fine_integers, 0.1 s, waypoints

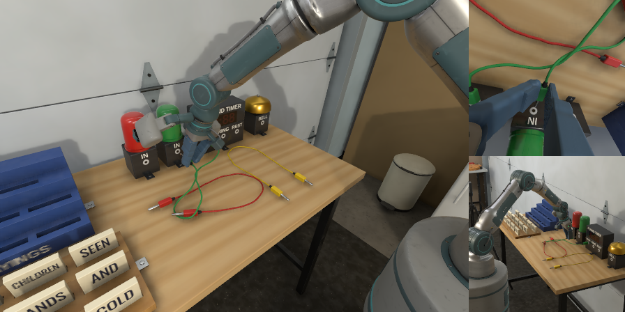R 556 483 60, 27 24 -93, -39 91 12, 13. Base. Camera -51 550 471, 79 -28 -55, -31 -95 4
55593,48343,5969,-5358,27634,2657,1268,0,0,0

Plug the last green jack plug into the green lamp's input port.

57260,48963,6018,-5046,27674,2638,20,-21,-8,4
